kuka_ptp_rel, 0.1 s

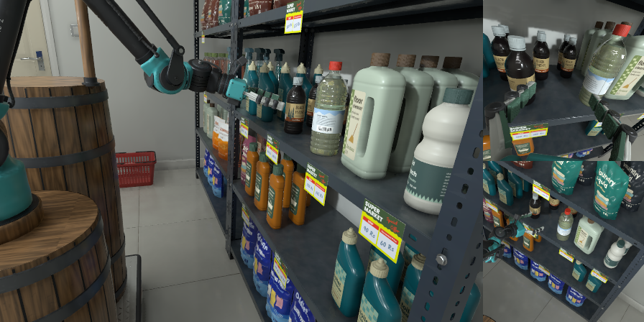R joints -110 22 137 -64 38 -108, 90 698 993, 25 93 -27, 96 -27 -5, 104. Camera 937 311 1130, -89 29 -34, 29 95 4

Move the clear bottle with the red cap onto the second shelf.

PTP_REL {A1 1.23, A2 -1.49, A3 -3.06, A4 3.95, A5 2.21, A6 -2.64}
